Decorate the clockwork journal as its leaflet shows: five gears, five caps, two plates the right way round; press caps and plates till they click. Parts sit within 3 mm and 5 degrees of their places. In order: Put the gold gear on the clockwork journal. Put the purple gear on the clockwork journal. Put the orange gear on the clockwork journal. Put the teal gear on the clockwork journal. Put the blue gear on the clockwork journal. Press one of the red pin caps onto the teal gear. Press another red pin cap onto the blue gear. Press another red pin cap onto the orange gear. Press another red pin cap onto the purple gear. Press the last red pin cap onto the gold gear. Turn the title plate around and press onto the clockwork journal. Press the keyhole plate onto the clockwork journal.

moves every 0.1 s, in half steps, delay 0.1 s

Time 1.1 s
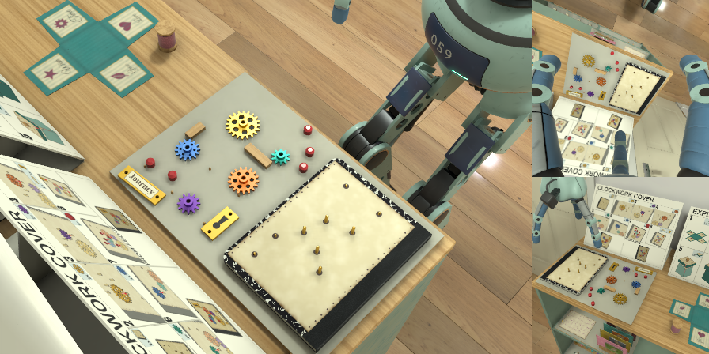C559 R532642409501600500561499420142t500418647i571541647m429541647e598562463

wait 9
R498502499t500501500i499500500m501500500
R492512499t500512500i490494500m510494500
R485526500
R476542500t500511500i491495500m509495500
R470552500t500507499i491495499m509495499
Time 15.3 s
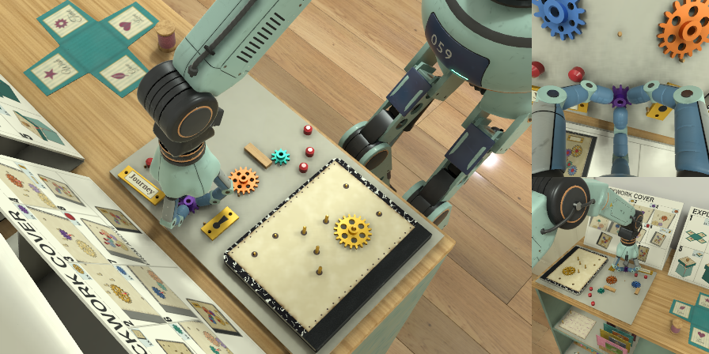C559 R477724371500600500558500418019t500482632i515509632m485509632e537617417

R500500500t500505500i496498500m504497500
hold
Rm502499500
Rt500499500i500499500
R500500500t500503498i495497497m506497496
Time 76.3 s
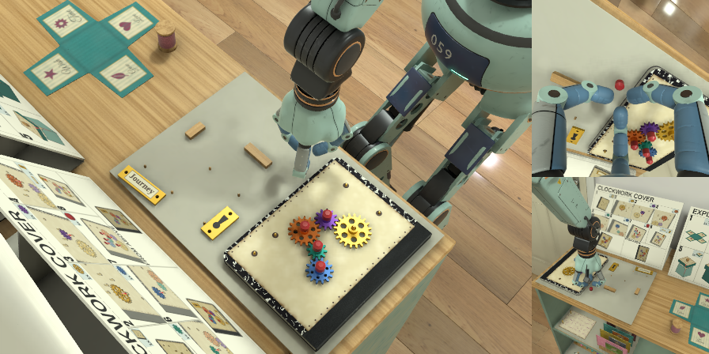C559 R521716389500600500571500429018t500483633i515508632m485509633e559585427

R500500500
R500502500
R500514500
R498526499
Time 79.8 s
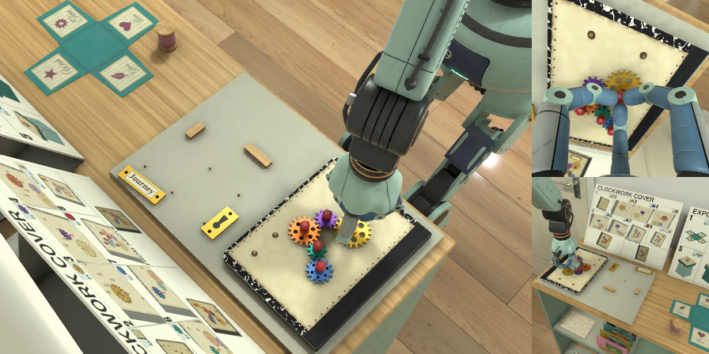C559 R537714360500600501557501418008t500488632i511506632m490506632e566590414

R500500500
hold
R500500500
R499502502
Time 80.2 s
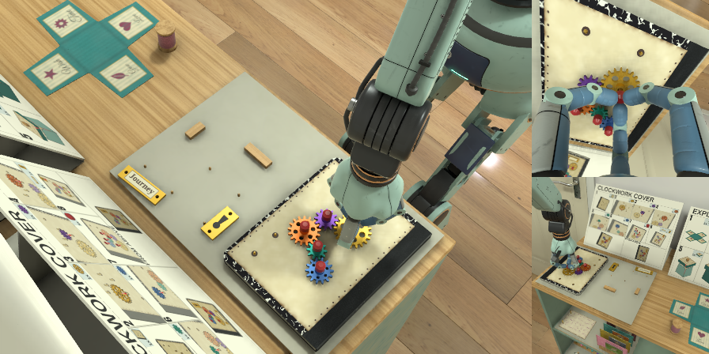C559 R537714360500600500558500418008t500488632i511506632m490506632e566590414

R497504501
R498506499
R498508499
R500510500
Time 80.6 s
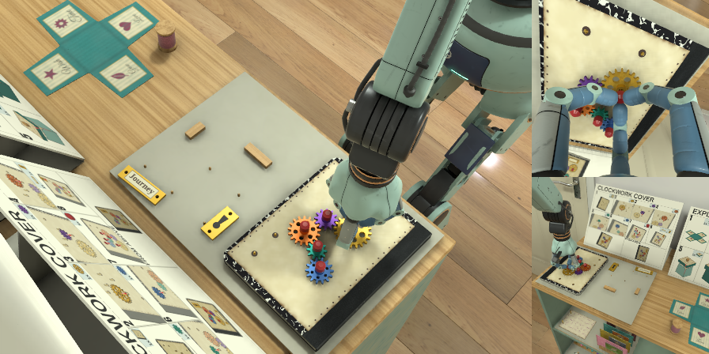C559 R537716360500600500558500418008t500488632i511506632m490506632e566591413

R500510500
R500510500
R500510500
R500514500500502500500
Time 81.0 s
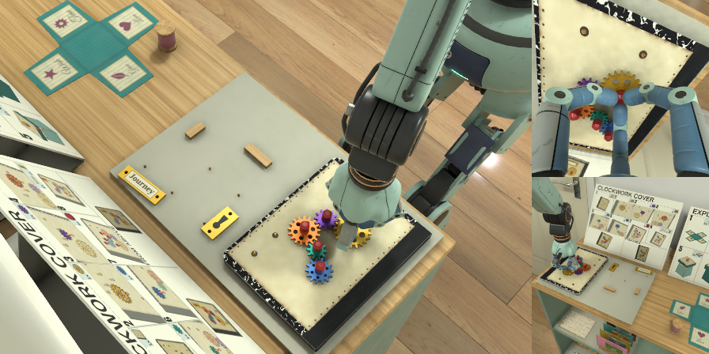C559 R537717360500600500558500418008t500488632i511506632m490506632e566591413

R500516500
R499514502500500500500
hold
hold
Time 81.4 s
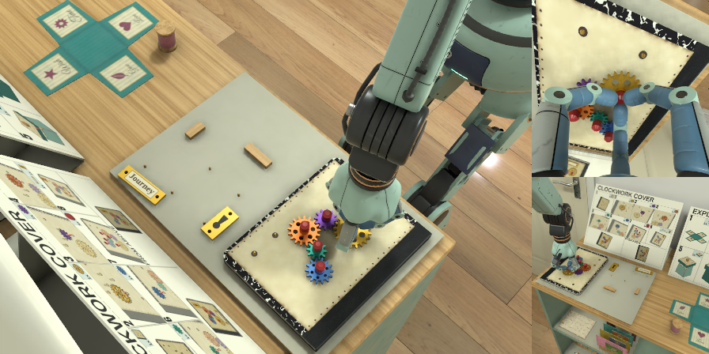C559 R537717360500600500557500418009t500488631i511506631m490506632e566591413

R500506500t500504498i494497497m505497497
R500498500t500500501i499500500m501500500
R499486502t500498500i502501500m498501500
R495474502t500495500i504502500m496502500
R477474507500496500500t500489500i510505500m490506500
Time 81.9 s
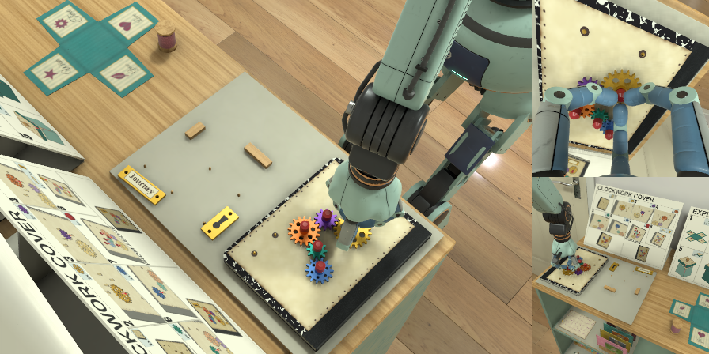C559 R537714360500600500557500418011t500486632i512507631m489507632e566590414

R454482511500490500500t500482502i515509501m484509501
R430490515500486500500
R416496518500482500500
R408498521502476501500
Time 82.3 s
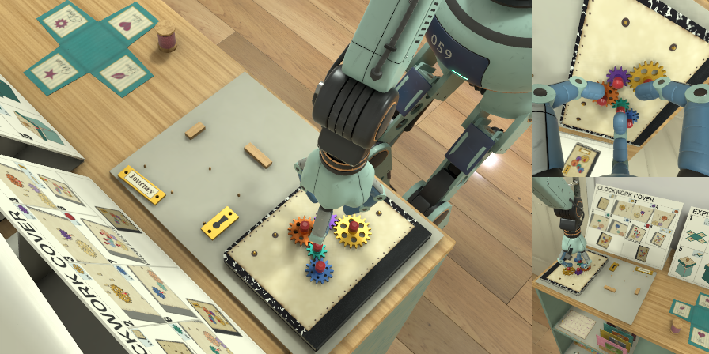C559 R523712363500600500565500424045t500469634i526515632m474515633e561591416

R403500523502472501500
R398500523500468500500t500500499
R398500523499466502500t500500499
R400500524501466503500
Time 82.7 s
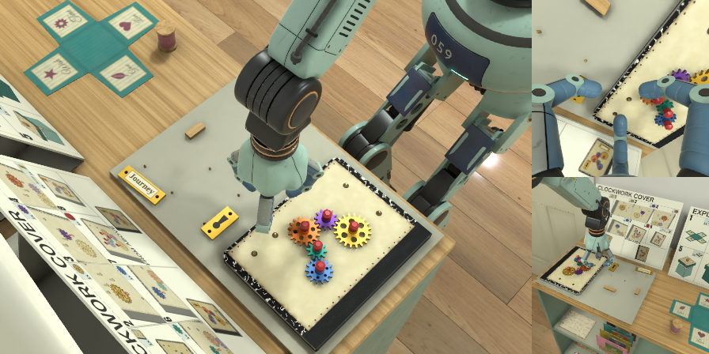C559 R501712368501600500581499441047t500468633i527516632m473516633e551598418

R402500525501468503500
R403500523500468500500
R401500522500468500500
R401502522501470503500
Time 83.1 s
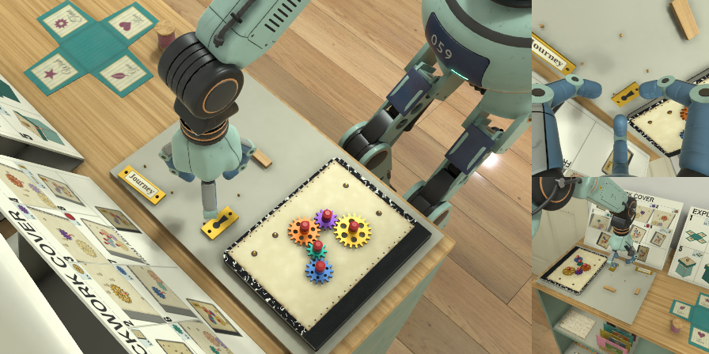C559 R479712373501600500593499463047t500468633i527516632m473516633e540609420

R405502522501474503500
R418506519499480502500
R432514516499484502500
R451522512499490502500
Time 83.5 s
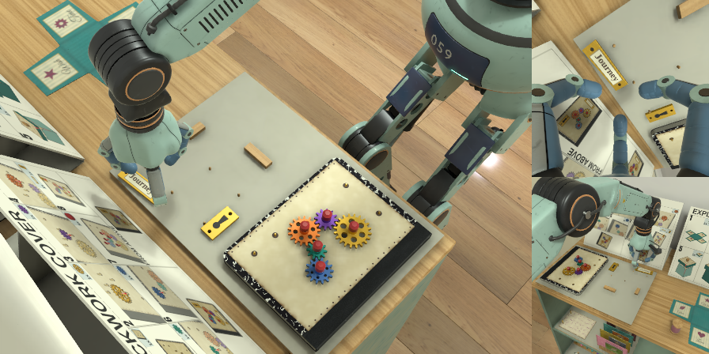C559 R461713377500600500598500479047t500468633i527516632m473516633e531623421

R471526507499494502500
R486518503
hold
hold
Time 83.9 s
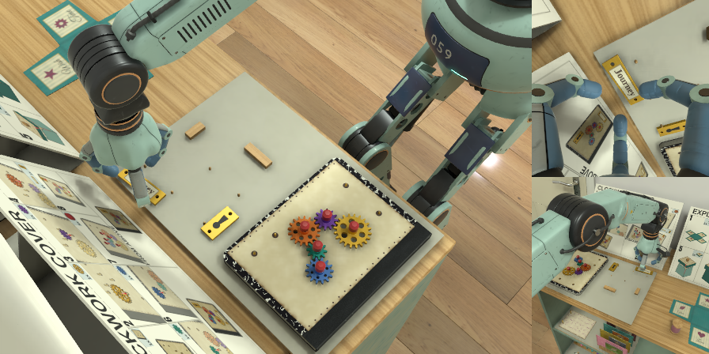C559 R457717378500600500598500482047t500468633i527516632m473516633e528629421

hold
R501514498500498500500
R501526498
R500532500
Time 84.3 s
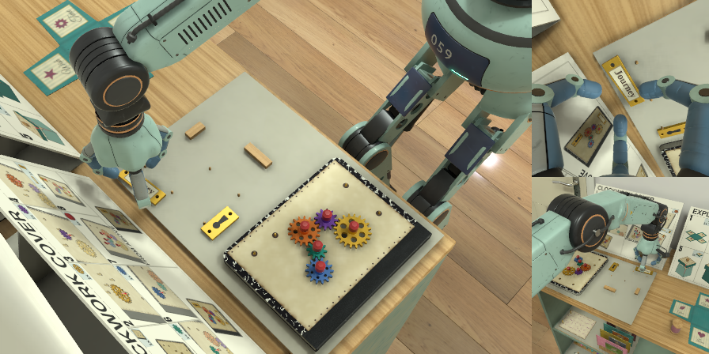C559 R457720378500600500599500483047t500468633i527516632m473516633e528631421

R500528500
R500522500
R500514500
R500506500
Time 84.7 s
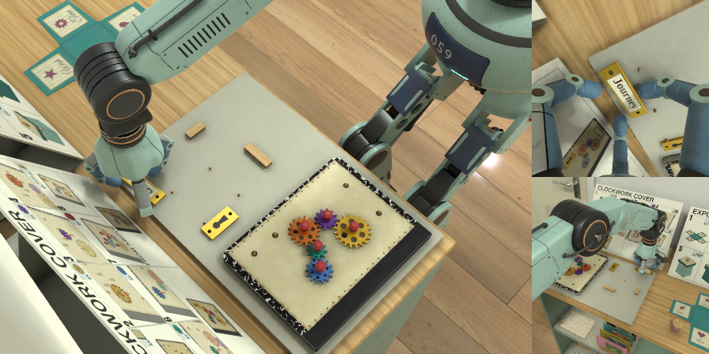C559 R457724378500600500599500483047t500468633i527516632m473516633e528633421

hold
hold
R500502500t500511500i491494500m510495500
Rt500501500i498499499m503499499
Rt500502499i496498499m504498498
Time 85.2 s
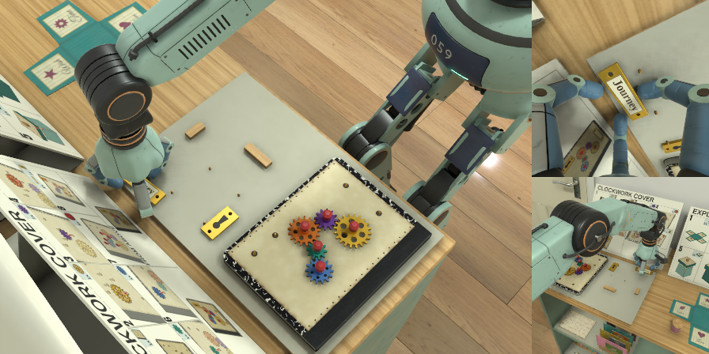C559 R457725378500600500599500483036t500474633i523513632m478513633e527634421

Rt500505500i496498500m505497500
Rt500506500i497498501m504498501
Ri497498501m503498501
Rt500499500i500499500
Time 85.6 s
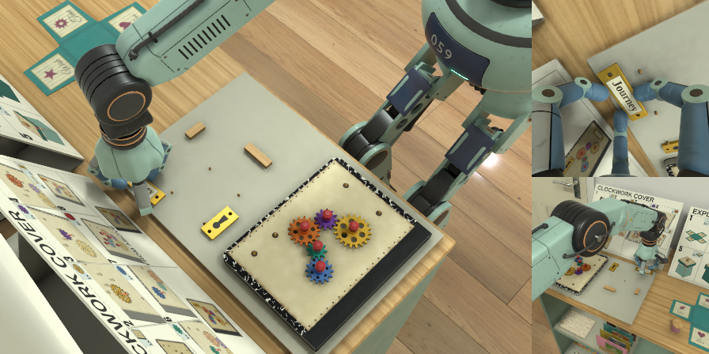C559 R457725378500600500599500483031t500477633i521512633m480511633e527634421

Rt500501498i497498498m503498498
Ri496497497m504498497
Rt500503498i495497497m505498497
R500498500t500502499i496498498m504499498
R500494500i497498499m503499499
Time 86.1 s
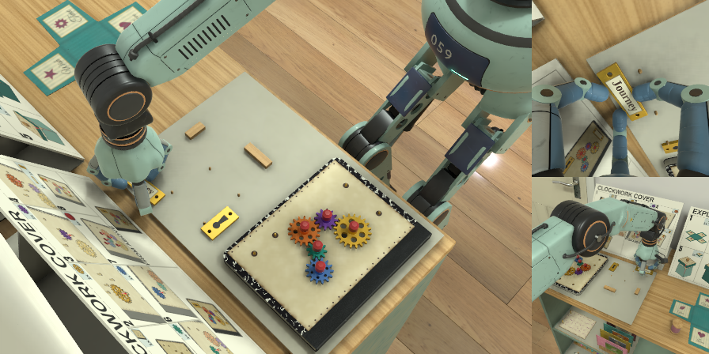C559 R457725378500600500599500483030t500477632i521512632m481510632e528634421

R500482500
R501468498500502500500m502500499
R509456500500514500500t500501500
R522452499500530500500m502500499
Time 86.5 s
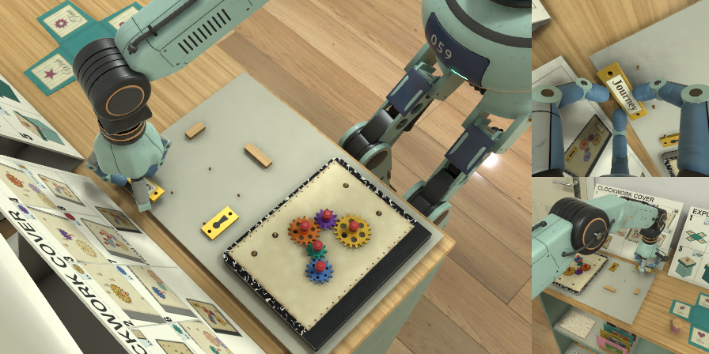C559 R457720377500600500598500481029t500477632i521512632m482509632e529629421

R546458498500552500500i496498498
R569470497500566500500m503500499
R578484497501574498500t500502499i495498498
R578494497499578497500
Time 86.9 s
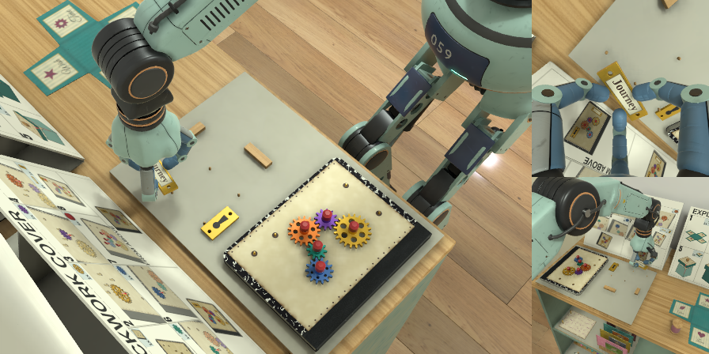C559 R469712377499600500582501443029t500477632i521512632m482509632e536612421

R573500497498580499500
R569500497500578500500
R566500498501578498500
R563500497499578497500
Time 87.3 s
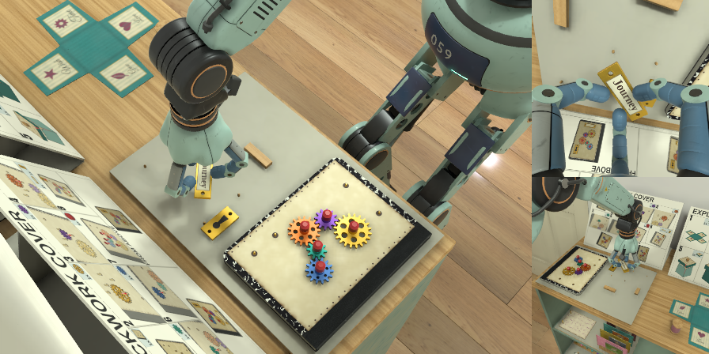C559 R484712377499600500537500407028t500478632i521512633m482509632e544602422

R563500497498578499500m503500499
R560500498500578500500
R562500499501578498500
R563500497499578497500
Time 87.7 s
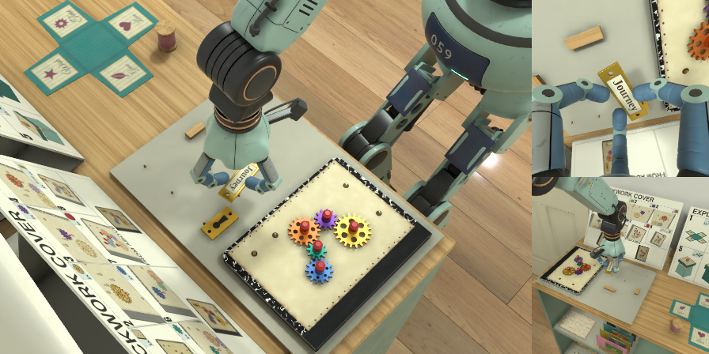C559 R498712376499600500478500402028t500478632i521512633m483509632e551595422

R561500496498578499500
R563498497498580499500
R564500499498578499500
R566500498501578498500
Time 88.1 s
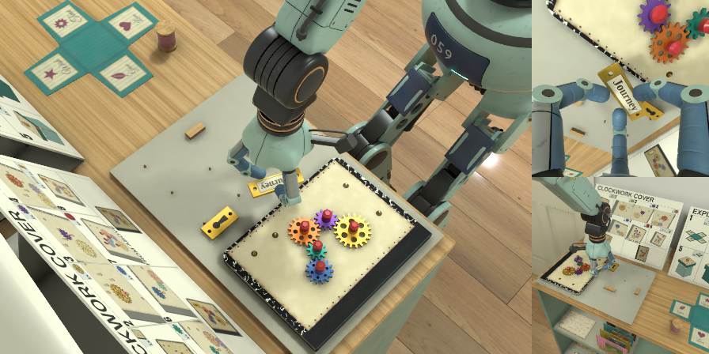C559 R512712376499600500428499431028t500478632i521512633m483509632e557589422

R567500496501576498500
R571500496498578499500
R580500498498578499500
R584502497498576499500
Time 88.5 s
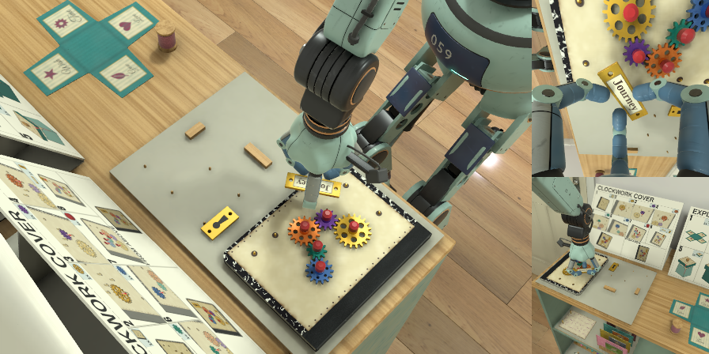C559 R527712375499600500402500482028t500478632i521512633m482509632e564585423

R578508497501562498500
R563514497501546498500
R538524499498528499500
R515528500498512499500
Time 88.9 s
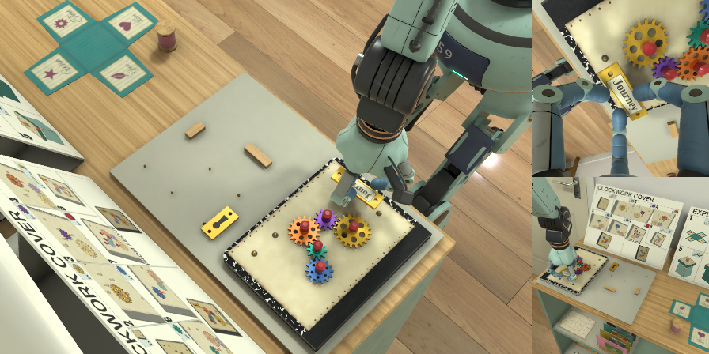C559 R542714375499600500403499524028t500478632i521512633m482509632e569583421

R503520499
hold
hold
hold
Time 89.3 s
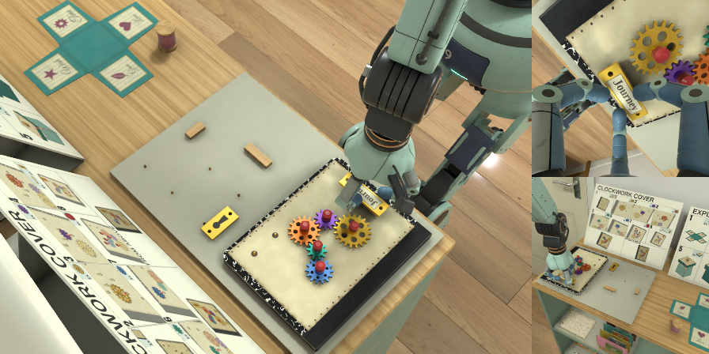C559 R543717375500600500404500527028t500478632i521512633m482509632e568584420

R499502502
R501506503
R501508503
R500510500
R500510500
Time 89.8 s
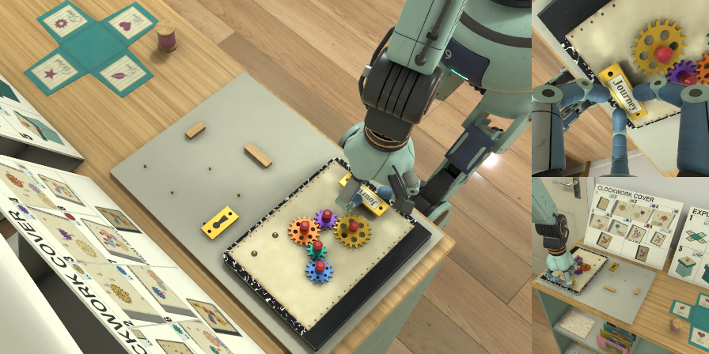C559 R543719375500600500404500527028t500478632i521512633m482509632e568585419

R500510500
R500508500
hold
hold
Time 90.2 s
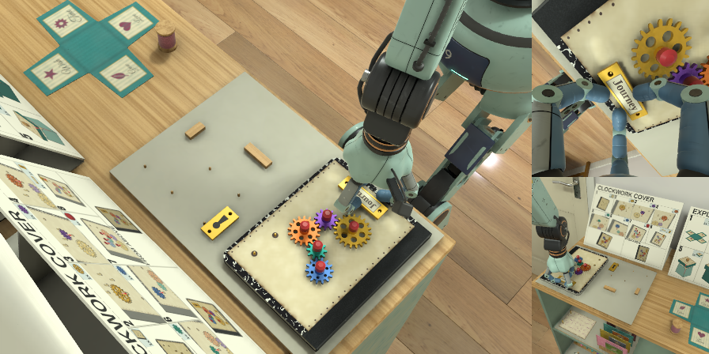C559 R543721375500600500404500526028t500478632i521512632m482509632e567586418

hold
R500504500t500504498i492495496m506498496
R500506500t500507496i488493493m510496493
R500506500t500508496i487492493m511495493
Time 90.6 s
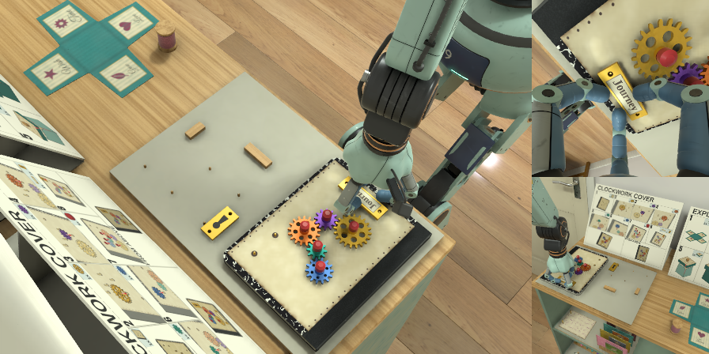C559 R543721375500600500404500526028t500478632i521512632m482508632e567586418

R500508500m511497494
R500512500t500508496m509499496
R501516503m503499499
R501518503t500507496
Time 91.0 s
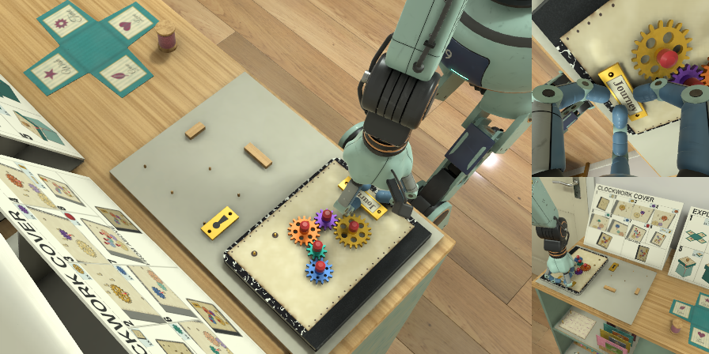C559 R543721375500600499403500526020t500479631i521513631m493505626e567586418

R499520502503502499500
R499522502
R499522502
R499522502
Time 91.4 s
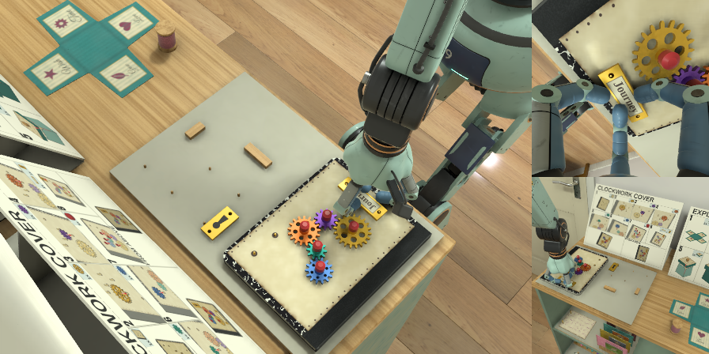C559 R543722375499600499404500526020t500479629i521513630m493504626e567587418

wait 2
R499512502t500503499i493495498
R499502502t500500501i499500500
R499496502t500498500i501501500m498501500
R499490502t500496500i503502500m496502500
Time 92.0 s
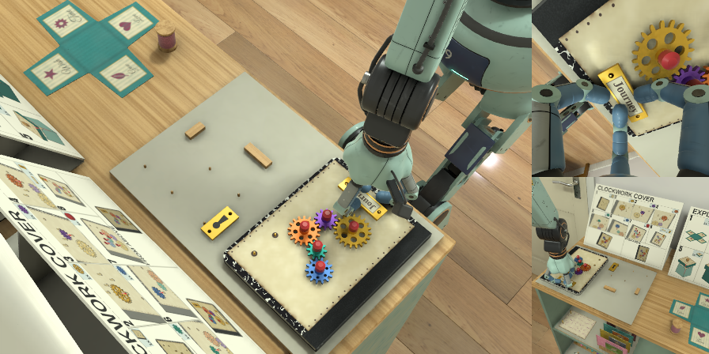C559 R543722375500600500404500526021t500478630i521513630m493504626e567586418

R499480502t500493500i506504504m488507503
R500470500t500494501i505502502m486508504
R496466498t500496502i501500501m487508505
R488468497500498500500i500499500m492505504
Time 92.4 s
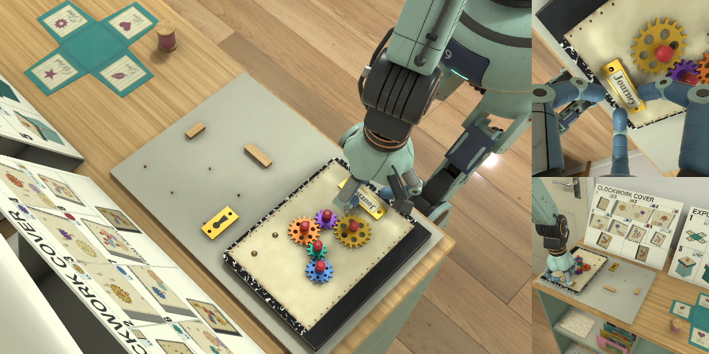C559 R543717375500600500404500527037t500472630i526516633m482510629e569583421

R465474491500492500500m495503503
R437484485500486500500t500500501
R415494480500478500500
R401498477500472500500
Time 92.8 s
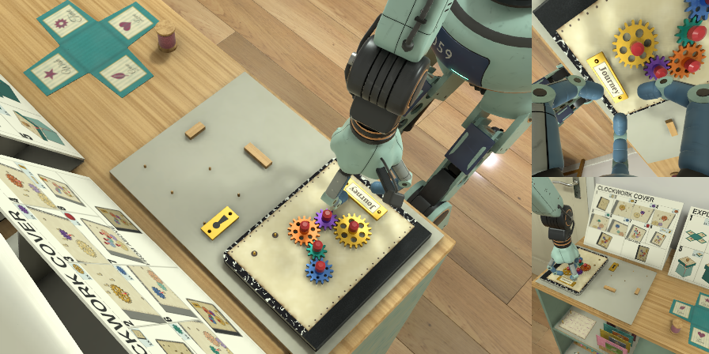C559 R533712373500600500402500519042t500471632i526515633m475514632e565585421

R397500477502468501500
R395500476502466501500
R397500477499468502500
R399502476499470502500
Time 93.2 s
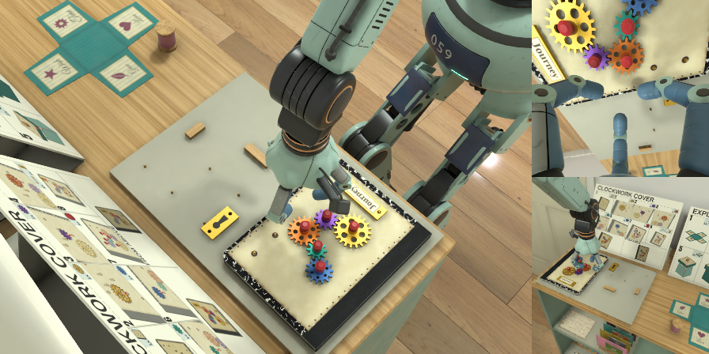C559 R511712367501600501400501495042t500471633i526515633m475514632e554596417

R409506478499474502500
R423514482499480502500
R446522488499486502500
R468526493499492502500
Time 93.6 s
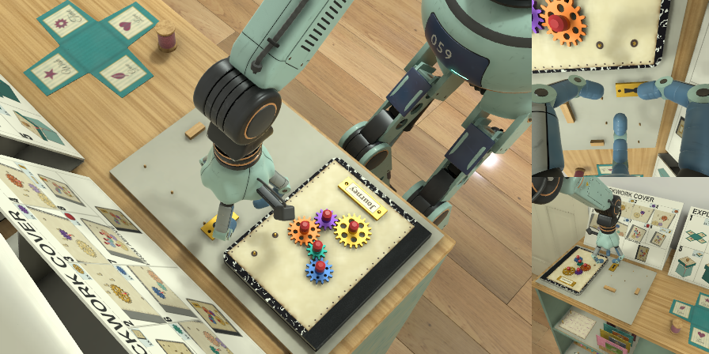C559 R492714363501600500403501477042t500471633i526515633m475514632e545608414

R484518497
hold
hold
hold
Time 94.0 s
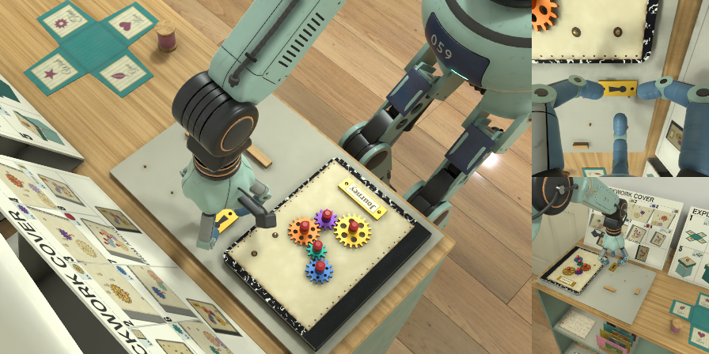C559 R489717362500600500403500475042t500471633i526515633m475514632e544610414

R503512497
R505526493500498500500
R502530494
R499526497
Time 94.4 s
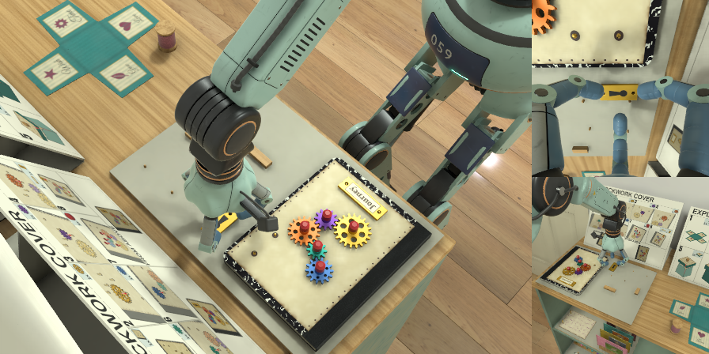C559 R490721361500600500403500474042t500471633i526515633m475514632e543613412

R499522502
R499514502
R500506500
hold
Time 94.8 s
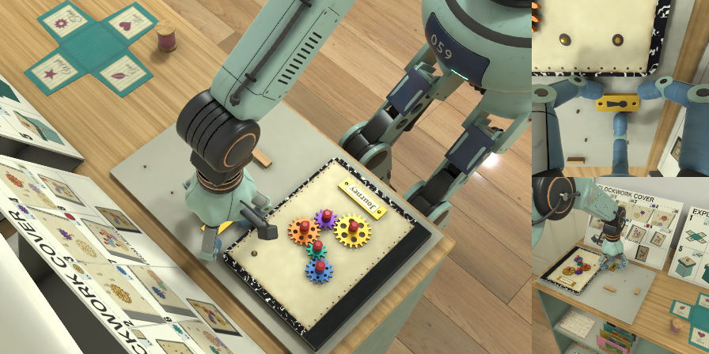C559 R490724362500600500403500474042t500471633i526515633m475514632e543614412

hold
R500502500t500506500i496497500m504498500
R500504500
Ri496497500m504498500
Rt500503500i496498500m504498500
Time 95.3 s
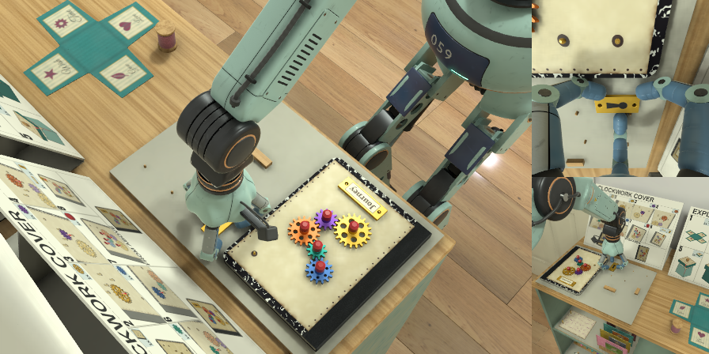C559 R490725361500600500403500474035t500475633i523513633m478513632e543615412

Rt500499499i498499499m502499499
Rt500501498i497498498m504497498
hold
Rt500503499i496499498m505497498
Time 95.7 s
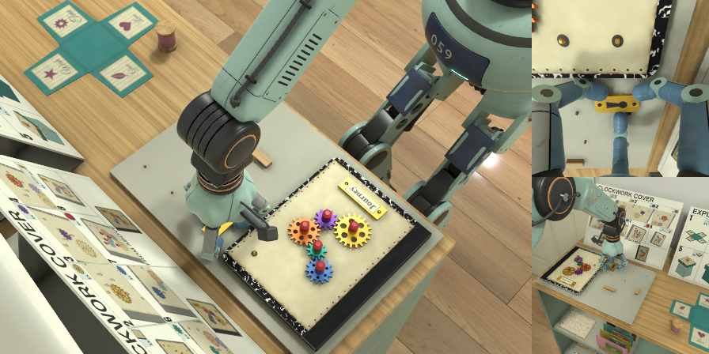C559 R490725361500600500403500474033t500475632i521511632m478512632e543615412

hold
Ri497501499m504497498
R500498500t500501500i498501500m503497499
R500494500
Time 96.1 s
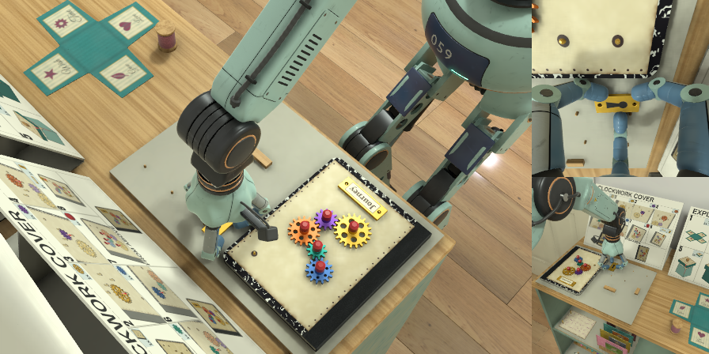C559 R490725361500600500403500474032t500476632i521511632m478513632e543614412

R500482500
R501470498t500501499m504498498
R506458496
R517452492
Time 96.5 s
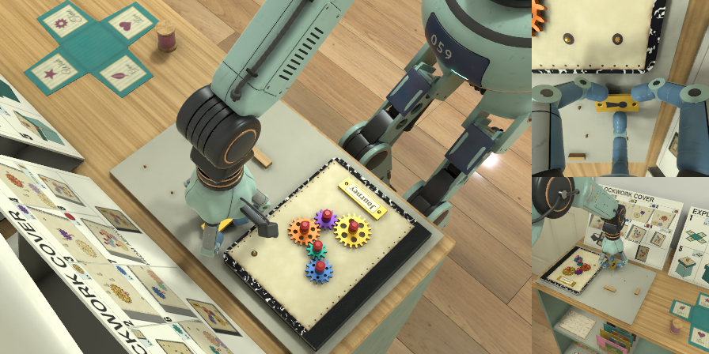C559 R490720361500600500403500474032t500476632i520511632m478512633e544611413

R540458478
R562472464501502498500m504497497
R567492462i498501499
R556510466
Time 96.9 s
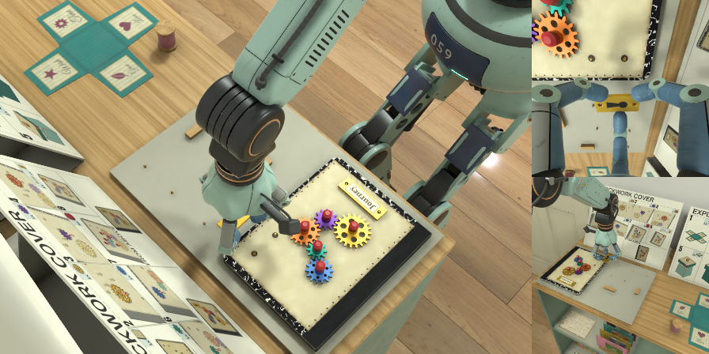C559 R500713356500600500403500475032t500476632i520511632m478512633e551605411

R532524481500500500500
R511530494t500502500
R503522499
Rm505496497
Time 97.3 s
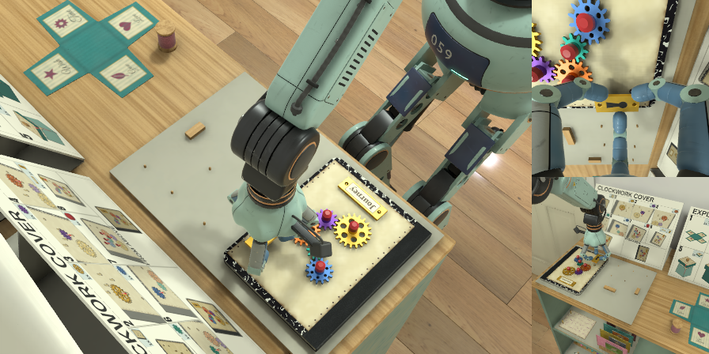C559 R506717352500600500403500475032t500476632i520511632m478512632e552607409

hold
Rt500502499
hold
R502504501
R502508501
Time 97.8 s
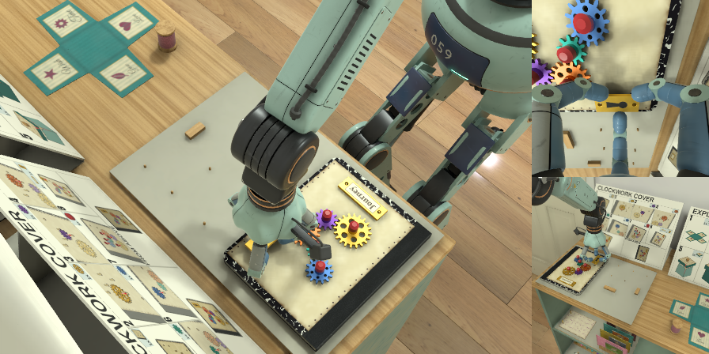C559 R506718352500600500403500475032t500476633i520511632m478512632e552607409

R502510501
R500510500
R500510500
R500510500
